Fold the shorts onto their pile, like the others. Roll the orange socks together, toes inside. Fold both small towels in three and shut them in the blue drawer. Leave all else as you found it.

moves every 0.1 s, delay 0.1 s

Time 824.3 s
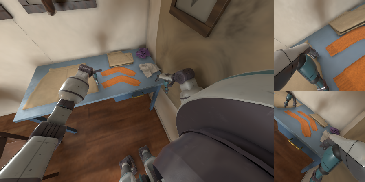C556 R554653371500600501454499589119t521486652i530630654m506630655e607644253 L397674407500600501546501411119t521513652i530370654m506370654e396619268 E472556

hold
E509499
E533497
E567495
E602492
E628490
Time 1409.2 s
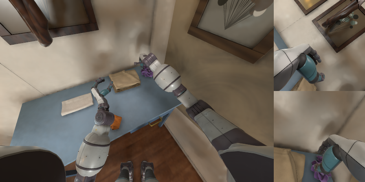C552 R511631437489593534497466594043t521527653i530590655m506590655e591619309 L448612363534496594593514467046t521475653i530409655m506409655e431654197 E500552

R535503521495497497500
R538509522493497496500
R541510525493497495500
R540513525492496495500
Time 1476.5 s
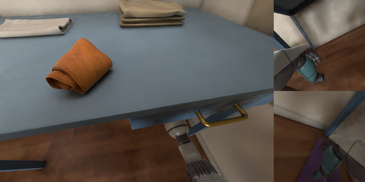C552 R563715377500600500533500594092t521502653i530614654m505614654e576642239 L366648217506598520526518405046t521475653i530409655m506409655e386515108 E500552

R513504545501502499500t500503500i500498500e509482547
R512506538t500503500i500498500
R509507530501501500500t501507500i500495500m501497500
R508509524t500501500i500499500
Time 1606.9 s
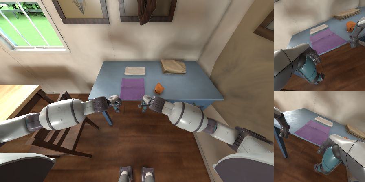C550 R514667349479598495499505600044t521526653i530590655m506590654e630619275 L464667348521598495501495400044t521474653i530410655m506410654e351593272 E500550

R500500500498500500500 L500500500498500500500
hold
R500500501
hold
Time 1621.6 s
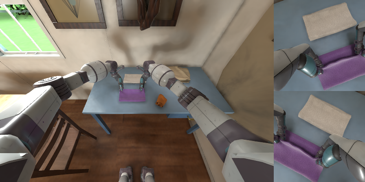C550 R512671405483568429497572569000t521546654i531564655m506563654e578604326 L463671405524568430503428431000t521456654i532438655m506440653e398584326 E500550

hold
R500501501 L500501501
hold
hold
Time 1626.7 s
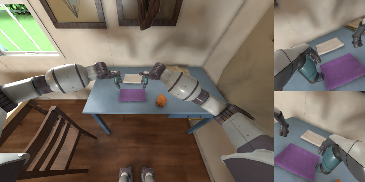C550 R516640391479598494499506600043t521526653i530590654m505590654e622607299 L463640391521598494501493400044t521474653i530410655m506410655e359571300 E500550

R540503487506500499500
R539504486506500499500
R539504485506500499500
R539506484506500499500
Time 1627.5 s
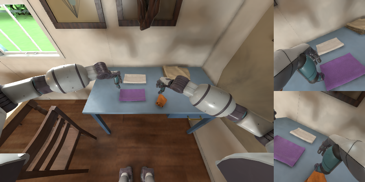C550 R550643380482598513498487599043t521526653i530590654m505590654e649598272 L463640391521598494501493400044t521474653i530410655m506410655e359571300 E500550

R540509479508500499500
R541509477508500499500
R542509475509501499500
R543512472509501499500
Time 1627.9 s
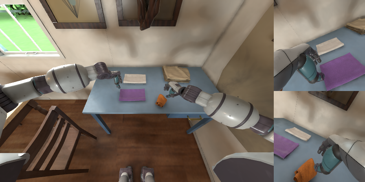C550 R566646372483596524498475597043t521526653i530590654m505590654e660588255 L463640392521598494501493400044t521474653i530410655m506410655e359571300 E500550

R542513470510501498500e520464461
R542514470510501498500e518459468
R541515469510501498500e515458474
R541517469510501498500e511462479
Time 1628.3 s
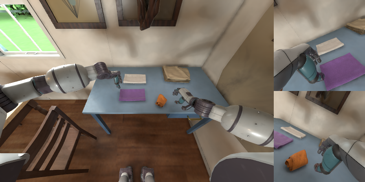C550 R583650362486592537499462593043t521526653i530590654m505590654e668573240 L463640391521598494501493400044t521474653i530410655m506410655e359571300 E500550

R540518469510501498500
R539519470511502498500i500499500m500499500
R536519472510502498500
R534520475510502498500
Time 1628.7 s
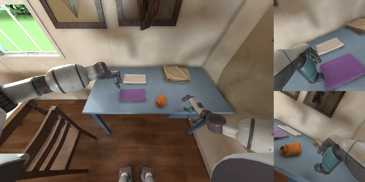C550 R599657349488586550498450586043t521526653i530590654m505590654e672559232 L463640391521598494501493400044t521474653i530410655m506410655e359571300 E500550

R532520479509501498500
R530522480509501499500t500501500
R528523481509502499500
R527525481509502498500
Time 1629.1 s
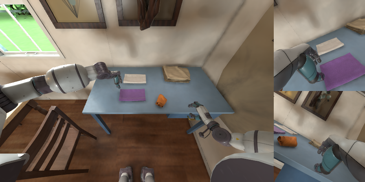C550 R611664341491579561498439579042t521526653i530589654m505589654e673556230 L463640391521598494501493400044t521474653i530410655m506410655e359571300 E500550

R526527482509502498500
R525529482508502498500
R524529484508502499500
R523530485508502499500
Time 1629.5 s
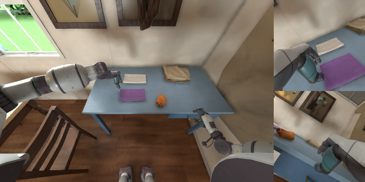C550 R622674334494571570498430571042t521527653i530589654m505589654e671564226 L463640391521598494501493400044t521474653i530410655m506410655e359571300 E500550

R521532486508502499500
R519533486507502498500m500499500
R518534488507502498500t500503500i500499500
R516533489507502498500t500501500i500500501e485537493
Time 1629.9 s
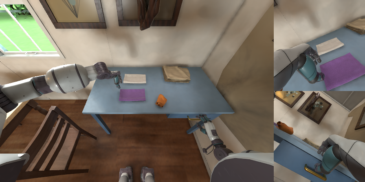C550 R631686328496563577499422563041t521527653i530589654m505589654e667578220 L463640391521598494501493400044t521474653i530410655m506410655e359571300 E500550

R510523493
R504510498t500499500
R500501500500501500500
Ri500499499
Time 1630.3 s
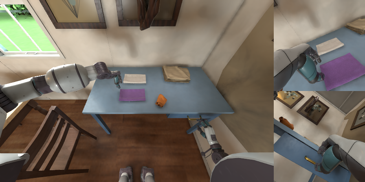C550 R635695326498558582498418558040t521528653i530589655m505588654e663588219 L463640392521598494501493400044t521474653i530410655m506410655e359571300 E500550

R500500499
R501503504t500501500i500499499m500499500
R503509512500501500500i500499500
R503514519t501500500i500501500m501500500
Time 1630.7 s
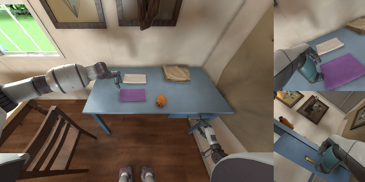C550 R635696326499558582499418558040t521528653i530588654m505588654e663589219 L463640391521598494501493400044t521474653i530410655m506410655e359571300 E500550

R503515520t500504499i500498500m500499500
R503513518t500501500i500500501
R503511516t500501500i500499500
R502510514t500508499i500495499m500497499
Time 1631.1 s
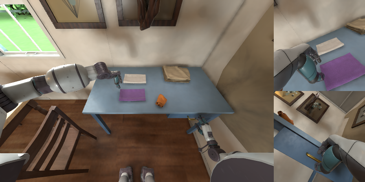C550 R637701332499558582499418558037t522530653i530587654m506587654e659596220 L463640391521598494501493400044t521474653i530410655m506410655e359571300 E500550

R501509513t500501500i500497500m500498500
R501507511t500501500i500498500m500499500
R500505509t501507499i500495499m500497500
R501504506t500500501i500499500m500499500
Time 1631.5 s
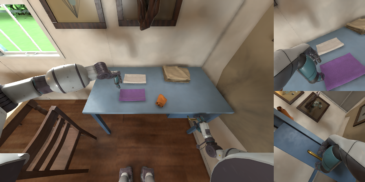C550 R637705339499557582499418557031t522533653i530584655m506585654e657601223 L463640391521598494501493400044t521474653i530410655m506410655e359571300 E500550

Rt500504499i500496499m500498499
Rt499496501i500502501m500500501
hold
Rt500498501i500501501m500499501
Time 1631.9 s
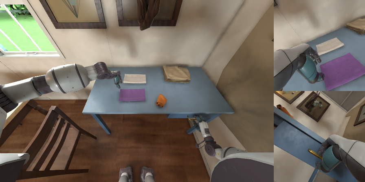C550 R637706340499558582499418558028t521534653i530582654m506583655e656603223 L463640391521598494501493400044t521474653i530410655m506410655e359571300 E500550

Rt500503500i500498500
Rt500501500i500499500m500498500
Rt500502500i500499500
Rt501509498i500494499m500496499
Rt500501500i500499500m500498500
Rt500502500i500497500m500496500
Rt500501500i500499500m500499500
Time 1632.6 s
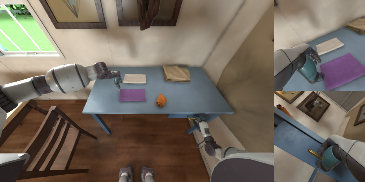C550 R637706340499558582499418558018t522540652i530578654m506579654e656602223 L463640391521598494501493400044t521474653i530410655m506410655e359571300 E500550

Rt501511497i500492498m500496498
Rt499500500i500498500m500498500
Rt500502500i500498500m500498500
Rt500507498i500495498m500496499
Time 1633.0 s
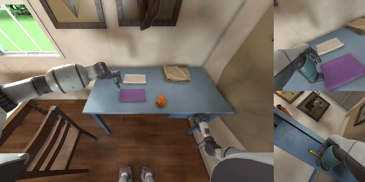C550 R637706340499558582499418558009t522545651i530573653m506576653e656602223 L463640391521598494501493400044t521474653i530410655m506410655e359571300 E500550

Rt499498501i500500501m500499500
Rt499499501i500499501m500497500
Rt500501500i500499500m501500500
Rt502516495i499490496m500495498
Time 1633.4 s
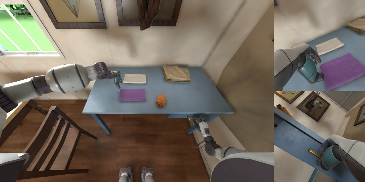C550 R637706340499558582499418558010t521544652i530573654m506574654e656602223 L463640391521598494501493400044t521474653i530410655m506410655e359571300 E500550

Rt500498501i500500501m500500501
Rt500498501i500500501m500501501
Rt500505498i500495498m500499499
Rt500498501i500501500m500499500
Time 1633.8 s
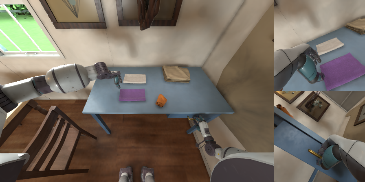C550 R637706340499558582499418558004t522547652i530571654m506572654e656603223 L463640391521598494501493400044t521474653i530410655m506410655e359571300 E500550

Rt499499501i500501500m500497500
Rt500499501i500499500m500501501
Rt501511496i500491497m500498498
Rt503521492i500485495m500494497
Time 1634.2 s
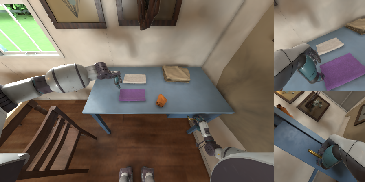C550 R637706340499558582499418558005t522546653i530571654m506572654e656602223 L463640391521598494501493400044t521474653i530410655m506410655e359571300 E500550

Rt503523490i500484493m500493496
Rt502521491m501493497
Rt502520492i499485494
hold
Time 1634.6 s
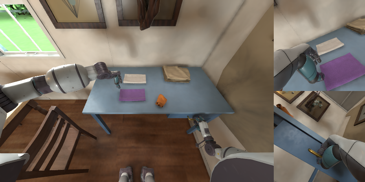C550 R637707340499558582500418558000t522551651i531568653m506569652e656603223 L463640391521598494501493400044t521474653i530410655m506410655e359571300 E500550

hold
Ri499485494
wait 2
R499498497
R499498495
R499498493
R499498490
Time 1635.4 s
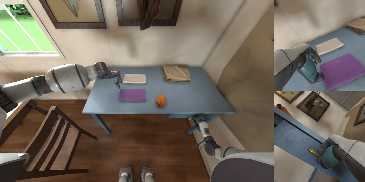C550 R637707340499558582500418558000t522552651i531567653m507568652e656603223 L463640391521598494501493400044t521474653i530410655m506410655e359571300 E500550

R499498487
R499498483
R499498480
R499497477
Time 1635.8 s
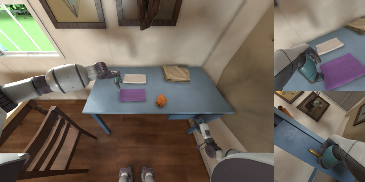C550 R637707337499558582500418558000t522552651i531567653m507568652e656602222 L463640391521598494501493400044t521474653i530410655m506410655e359571300 E500550

R499497476
R499498474t502520492m500495498
R499498473
R499498472
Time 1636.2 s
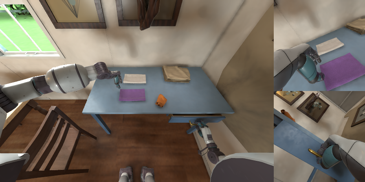C550 R637707329499558581500419558000t522551651i531567653m507568652e658599218 L463640391521598494501493400044t521474653i530410655m506410655e358571300 E500550

R499497472
R499497472
R499497472
R499497472
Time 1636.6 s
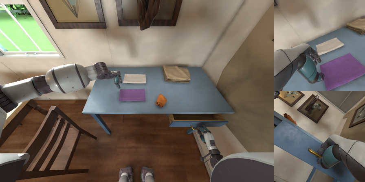C550 R637707319499558581500418558000t522552651i531567653m506568652e659596215 L463640391521598494501493400044t521474653i530410655m506410655e359571300 E500550

R499498473
R499498474
R499497476
R499497478
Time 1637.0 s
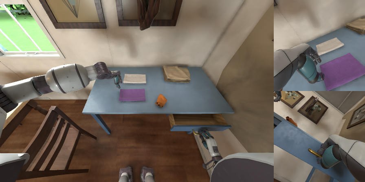C550 R637707309499558582500418558000t522552651i531567653m506568652e660594212 L463640391521598494501493400044t521474653i530410655m506410655e359571300 E500550

R499497482
R499497486
R499497490
hold
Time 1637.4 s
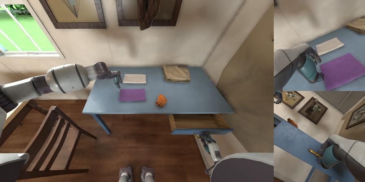C550 R637707302499558582500418558000t522551651i531567653m507568652e660593210 L463640391521598494501493400044t521474653i530410655m506410655e358571300 E500550

hold
hold
R499497497
R499497495
R499497492
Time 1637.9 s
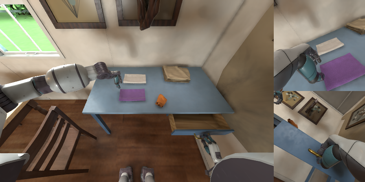C550 R637707300499558582500418558000t522551651i531567653m506567652e660593210 L463640391521598494501493400044t521474653i530410655m506410655e359571300 E500550

R499497491
R499497491
R499497491
R499497491
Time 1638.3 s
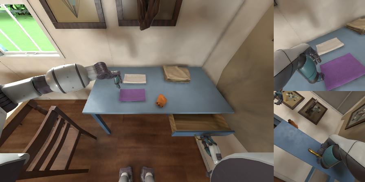C550 R637707298499558582500418558000t522551651i531567653m506567652e660592210 L463640391521598494501493400044t521474653i530410655m506410655e359571300 E500550

R499497491
R499497492
R499497492
R499497492
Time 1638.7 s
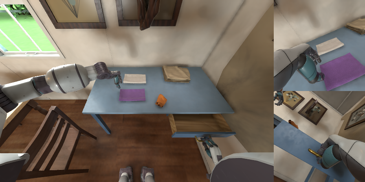C550 R637707296499558582500418558000t522551651i531567653m506567652e660592209 L463640391521598494501493400044t521474653i530410655m506410655e359571300 E500550

R499497491
R499497491
R499497491
R499497491
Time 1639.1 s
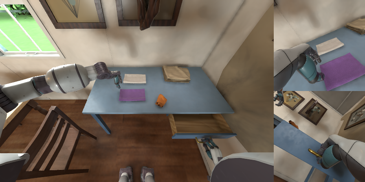C550 R637707293499558582500418558000t522551651i531567653m506567652e660591208 L463640391521598494501493400044t521474653i530410655m506410655e359571300 E500550

R499497491
R499497491
R498497491
R498497491
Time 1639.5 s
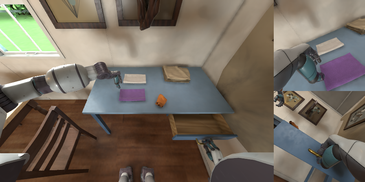C550 R637707291499558582500418558000t522551651i531567653m506567652e660591208 L463640391521598494501493400044t521474653i530410655m506410655e358571300 E500550

R499497491
R499497491
R499497491
R499497491
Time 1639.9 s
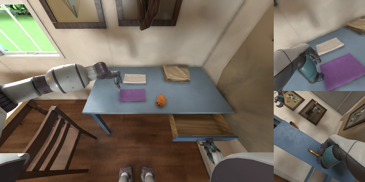C550 R637707288499558582500418558000t522551651i531567653m506567652e660591207 L463640391521598494501493400044t521474653i530410655m506410655e358571300 E500550

R499497491
R498497491
R498497491
R499497491
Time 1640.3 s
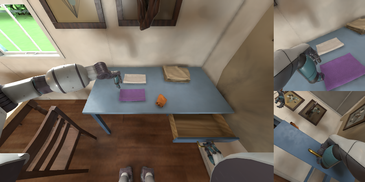C550 R637707286499558582500418558000t522551651i531567653m506567652e660590206 L463640391521598494501493400044t521474653i530410655m506410655e358571300 E500550

R499497491
R499497491
R498497491
R498497491
